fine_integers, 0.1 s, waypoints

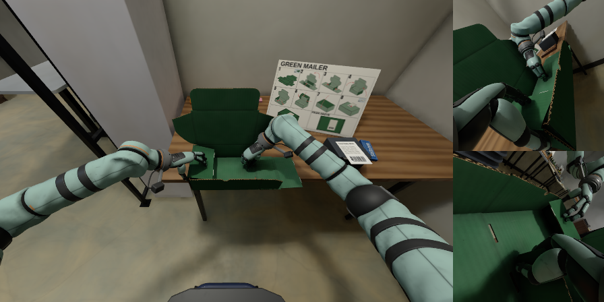R 576 -91 795, 18 1 -98, -29 96 -5, 0, tips 21 35 103, 17 43 104, 5 37 100. L 502 106 849, 9 -25 -96, -64 72 -25, 67, tips 12 -1 105, 17 -78 107, 4 -83 105. Base. Head 0 34. Camera 198 1 1279, 68 0 -73, 0 -100 0
57579,-9102,79487,-4356,29314,-291,0,2062,3507,10266,1665,4283,10386,502,3671,10041,50232,10630,84946,-10896,29158,-4172,6740,1241,-55,10473,1743,-7760,10693,376,-8349,10454,0,0,0,-17,5950

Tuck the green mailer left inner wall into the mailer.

57582,-9090,78665,-4253,29512,-303,0,1850,6704,8157,1605,2034,9015,449,3440,9911,51732,10628,84446,-7394,30130,-3565,5738,1239,188,10457,1747,-6686,10528,336,-6728,10545,-41,35,-1,55,5943
